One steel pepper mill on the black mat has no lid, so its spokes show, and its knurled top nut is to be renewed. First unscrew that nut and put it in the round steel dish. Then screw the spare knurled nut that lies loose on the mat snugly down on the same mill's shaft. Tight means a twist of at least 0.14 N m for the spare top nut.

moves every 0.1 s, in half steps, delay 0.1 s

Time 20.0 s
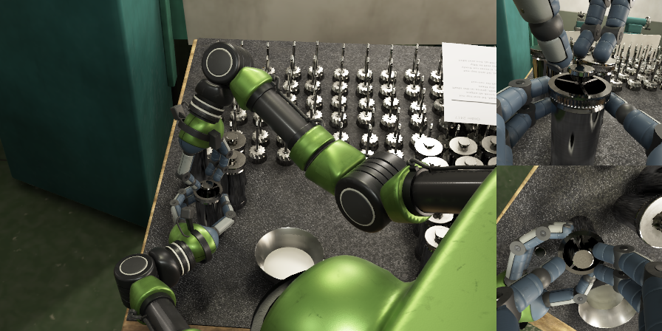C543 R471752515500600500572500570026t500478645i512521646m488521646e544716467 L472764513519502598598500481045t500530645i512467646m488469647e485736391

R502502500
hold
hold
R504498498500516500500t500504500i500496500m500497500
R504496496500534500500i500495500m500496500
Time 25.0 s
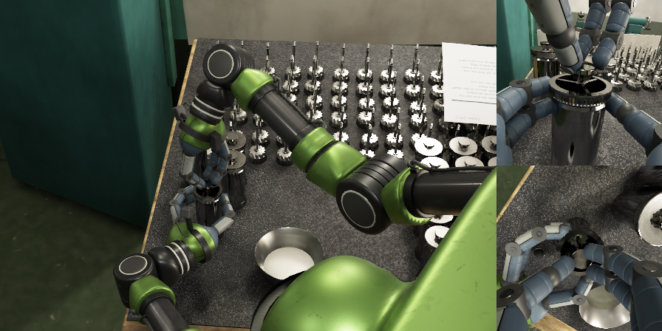C543 R472752515501600501577499563009t500487646i512513647m488513647e545717466 L472764513519502598598500481045t500531645i512468646m488470646e485736391

R500498498500644502500i500501500
R500498500500648504500
R498504500502624504500
R498512500502580504500
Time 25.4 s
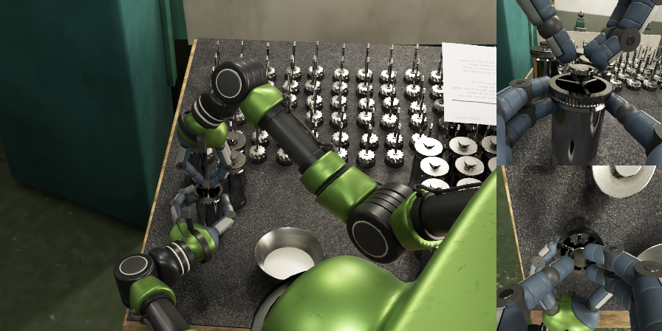C543 R472752515501600500600499492009t500486646i512513646m488513647e549726459 L472764513519502598598500481045t500531645i512468646m488470646e485736391

R500516500502514502500
R502514498500444500500
R502512498500392498500
R500510498498364498500
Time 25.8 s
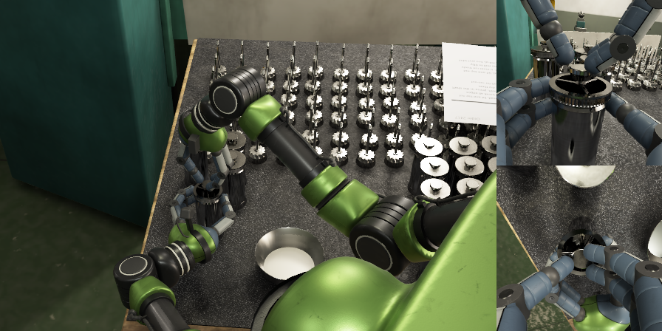C543 R472753515500600501595500469010t500486646i512512645m488513647e549728456 L472764513519502598598500481045t500531645i512468646m488470646e485736391

R500510498498352500500i500501502
R500510498498348502500i500502503
R500504496496372504500
R500494496496416504500i500503503
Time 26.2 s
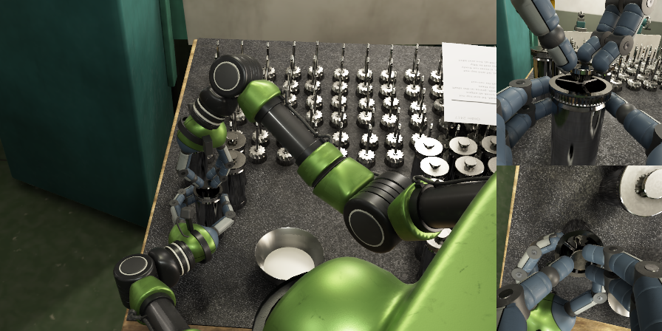C543 R472753515502600502590498543009t500486646i512511645m488513647e546721464 L472764513519502598598500481045t500531645i512467646m488470646e485736391

R500490498496482502500
R500492500498552502500
R502494500498604502500i500502502
R502496498500632502500i500501500
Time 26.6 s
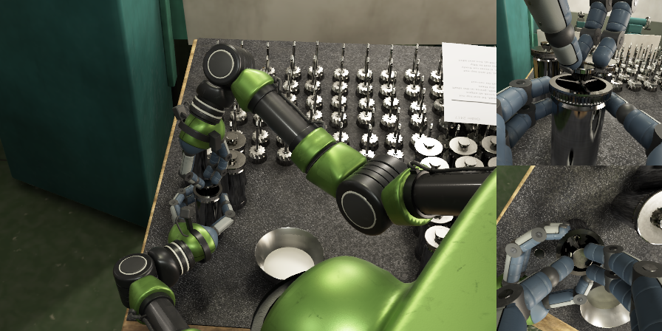C543 R472752515501600501578499563010t500486646i512513648m488513647e545717466 L472764513519502598598500481045t500531645i512468646m488470646e485736391

R500496498500644502500i500499499
R500498498500648502500
R498504500500624504500i500499499
R498514500502578504500
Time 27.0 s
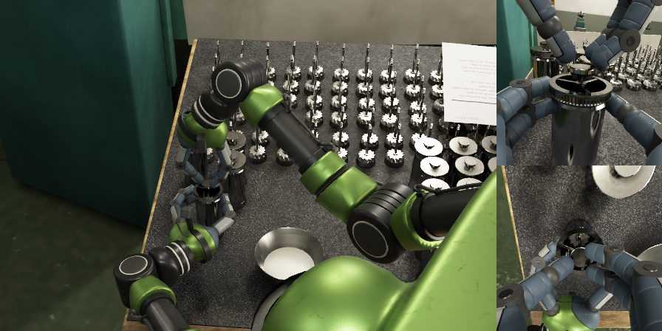C543 R472752515501600500600499491010t500486646i512513647m488513647e549726459 L472764513519502598598500481045t500531645i512468646m488470646e485736391

R500516500502512502500
R502514498500444500500
R502514498500394498500
R500512498498364500500
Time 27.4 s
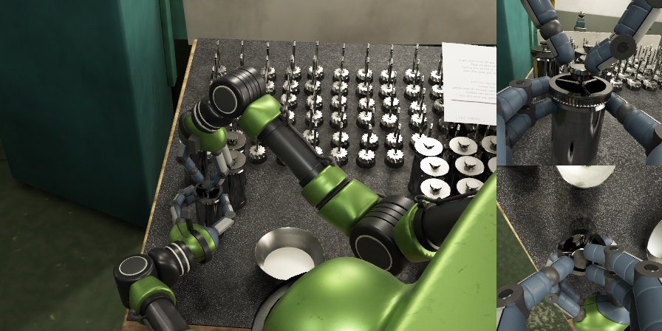C543 R472753515500600501597500476009t500486646i512512646m488513647e549727458 L472764513519502598598500481045t500531645i512468646m488470646e485736391

R500512498498352500500
R500510496496348502500i500502502
R500504496496372502500
R500494496496416504500i500503503
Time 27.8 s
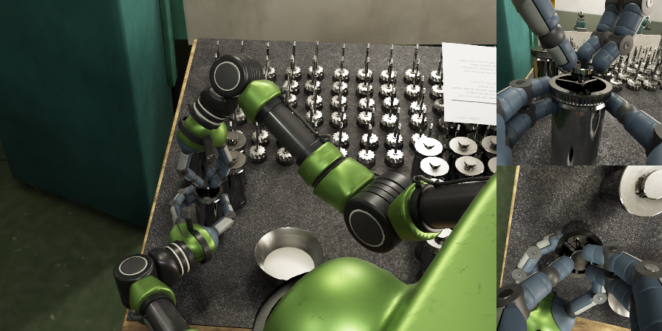C543 R472753515501600502586498552009t500486646i512511645m488513647e545718466 L472764513519502598598500481045t500531645i512468646m488470646e485736391

R500490498496482502500i500503503
R500492498498552502500
R502494500498604502500
R502496498500632502500i500500499
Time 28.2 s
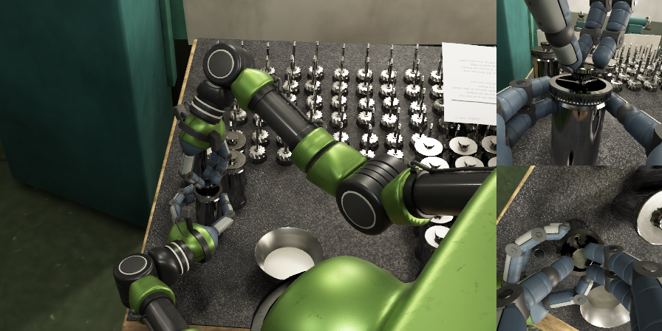C543 R472752515501600501578499563011t500486646i512514648m488513647e545717466 L472764513519502598598500481045t500531645i512468646m488470646e485736391

R500496498500644502500i500499499
R500498498500646502500
R498504500500624504500
R498514500502580504500
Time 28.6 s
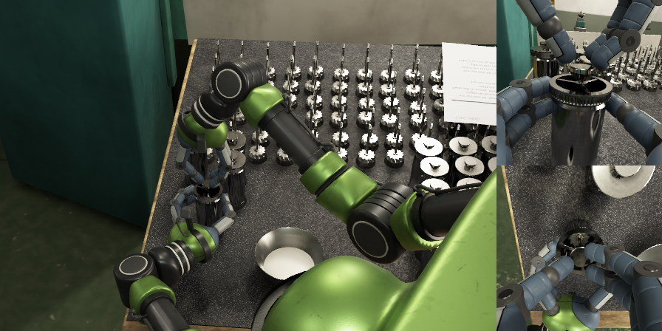C543 R472752515501600500600499491010t500486646i512514647m488513647e549726459 L472764513519502598598500481045t500531645i512468646m488470646e485736391

R500518500502514502500
R502514498500444500500
R502510498500392498500i500499500
R500508498500364500500i500499500
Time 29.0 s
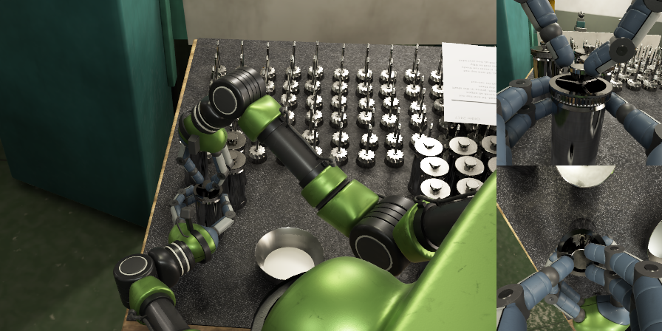C543 R472753515500600501595500469010t500486646i512513647m488512647e549729456 L472764513519502598598500481045t500531645i512468646m488470646e485736391

R500508500498352500500m500501500
R500506498498348502500
R500506498496372502500
R500506498496416504500
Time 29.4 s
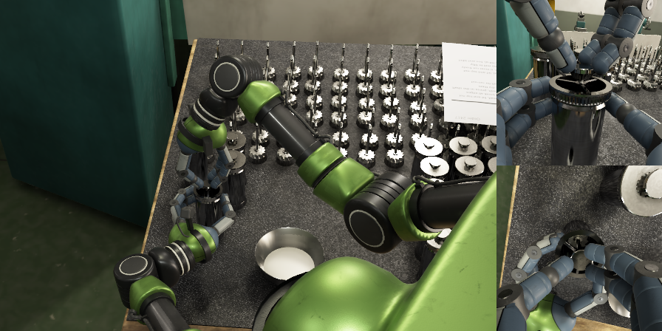C543 R472753515502600502590498543010t500486646i512513647m488513646e546721464 L472764513519502598598500481045t500531645i512468646m488470646e485736391

hold
Ri500498500m500500501 Lm500522494
hold
Rt500501500
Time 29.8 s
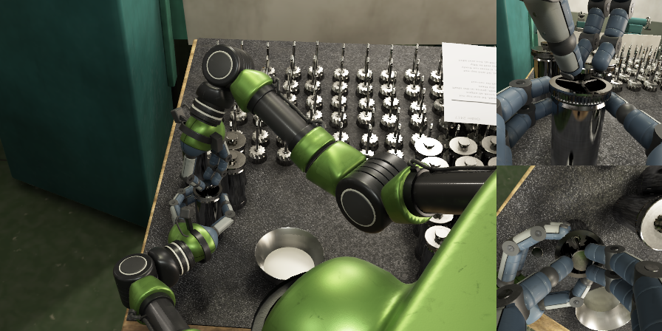C543 R472753515500600501570499572011t500485646i512514647m488513646e544716467 L472764513519502598598500481045t500531645i512468646m488470646e485736391

R500504498t500501499
R500496498
R500486498500504500500t500502499
R500486500500544500500i500497499
R500488500500588500500t500501500
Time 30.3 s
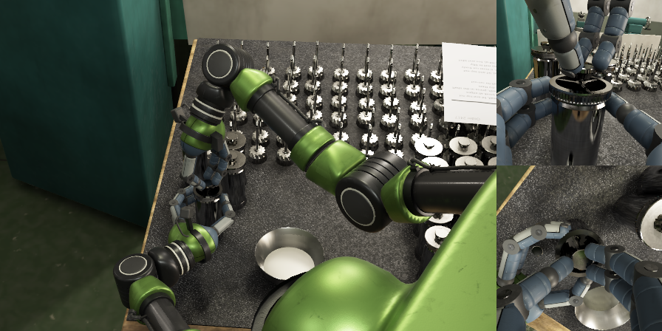C543 R472753515500600501570499572011t500486645i512514647m488514647e544716467 L472764513519502598598500481045t500531645i512468646m488470646e485736391

R502494498500624502500t500499501
R502496498500640502500i500501500m500499499
R500498500500646504500
R498498500500642504500
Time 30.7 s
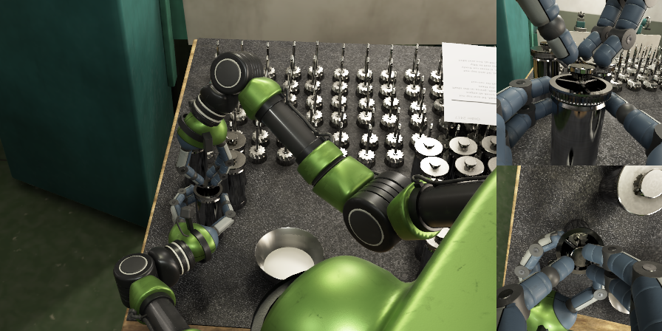C543 R472751515501600500599499512009t500486646i512512646m488513647e548726460 L472764513519502598598500481045t500531645i512468646m488470646e485736391

R498508500502602504500
R498516500502550502500
R500516498500478500500
R502512498500416500500
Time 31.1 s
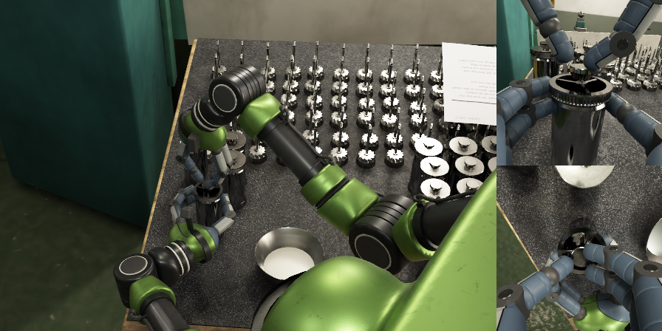C543 R472752515500600500592500462010t500486646i512513646m488512646e549729456 L472764513519502598598500481045t500531645i512468646m488470646e485736391

R502510498500376500500
R502510500500356500500i500501502
R500508498498350500500
R500506498496354502500
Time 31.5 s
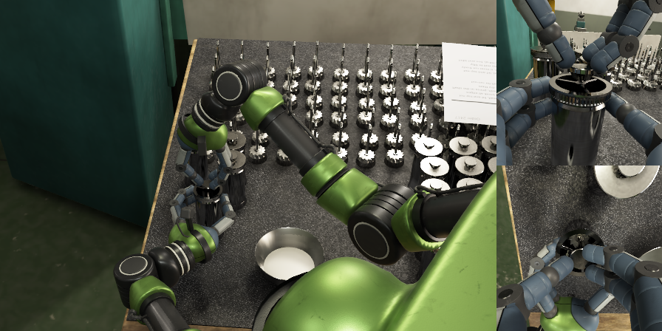C543 R472753515501600501599499513009t500486646i512511645m488513646e548725460 L472764513519502598598500481045t500531645i512468646m488470646e485736391

R500498496496394502500i500503503
R500490498496446504500
R500490498498518502500t500501499
R500492500498580502500
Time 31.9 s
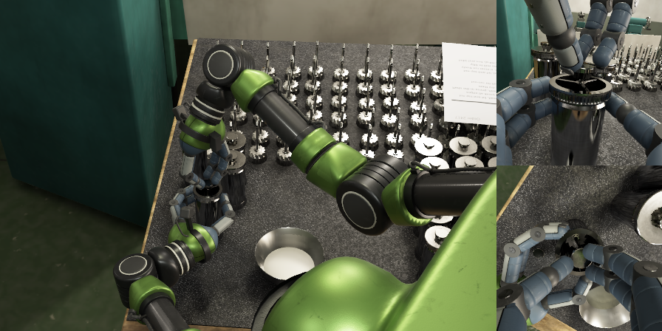C543 R472752515501600501572499569010t500486646i512513647m488513646e544717467 L472764513519502598598500481045t500531645i512468646m488470646e485736391

R502494498498622502500
R500496498500640502500i500499499
R500498498500646502500
R500500500500640504500t500499501
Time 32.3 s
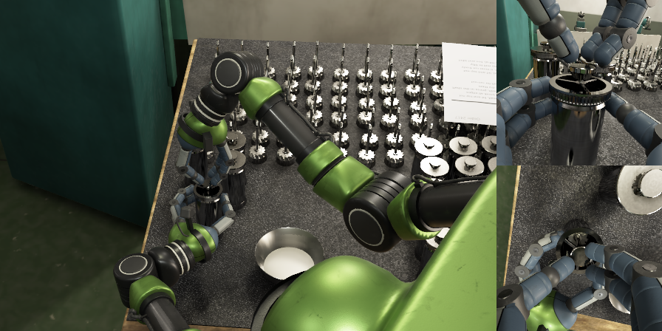C543 R472751515501600500598499522010t500487645i512514648m488513646e548724462 L472764513519502598598500481045t500531645i512468646m488470646e485736391

R498508500502602504500
R500516500502550502500
R500516498500478500500
R502514498500416500500
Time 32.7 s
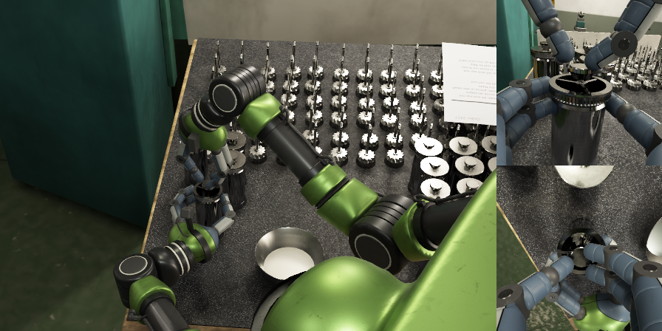C543 R472752515500600500592500461010t500486646i512513647m488513646e549729456 L472764513519502598598500481045t500531645i512468646m488470646e485736391

R500512498500376500500
R500510500498356500500
R500510498498350500500
R500508496496354502500i500502502
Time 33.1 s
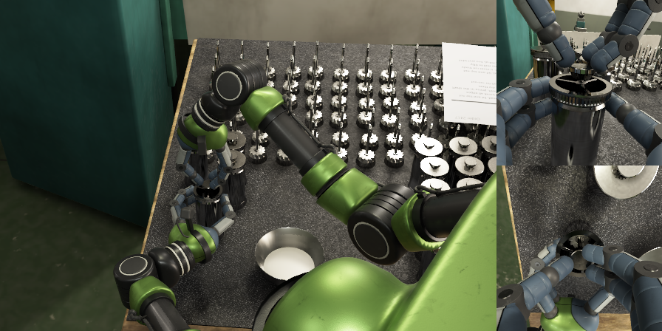C543 R472753515502600502597498523009t500486646i512511645m488513646e547722463 L472764513519502598598500481045t500531645i512468646m488470646e485736391

R500498496496392504500i500503502
R500490496496444504500
R500490498496518502500i500503502
R502492498498580502500
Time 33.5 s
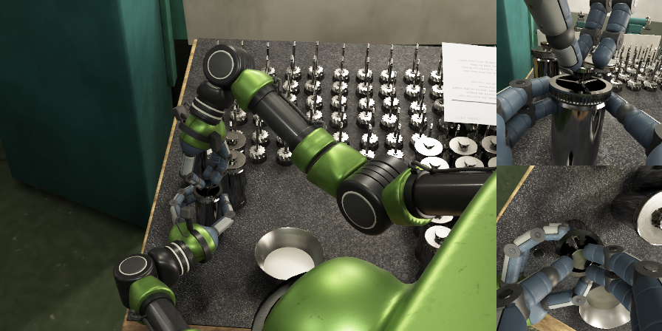C543 R472752515500600501572499569010t500486646i512513646m488513646e544716467 L472764513519502598598500481045t500531645i512468646m488470646e485736391

R502494500500622502500i500500501
R500496498500640502500i500499499
R500496500500646502500
R498498500500640502500
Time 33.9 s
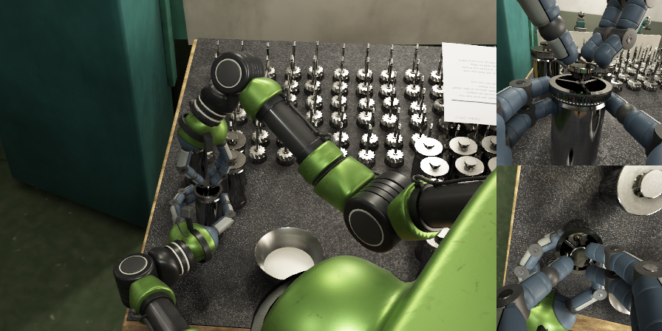C543 R472751515501600501597499522011t500486646i512514648m488513646e548724462 L472764513519502598598500481045t500531645i512468646m488470646e485736391

R498508500500602504500
R498516500502550504500
R502518498502478502500
R502512496500418500500
